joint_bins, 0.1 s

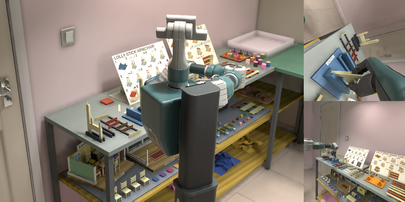R joints 74 54 -80 82 122 -58 -106, 612 -172 93, 48 18 -86, -33 94 2, 4, tips 14 36 124, 24 55 126, 5 55 125, -10 43 56, -22 42 51. Torso joints 667. Base. Camera -1165 732 1037, 80 -42 -43, -46 -89 1

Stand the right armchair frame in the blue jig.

128 126 128 126 127 127 125 0 128 128 128 128 128 128 128 128 128 128 128 128 128 128 128 128 128 128 128
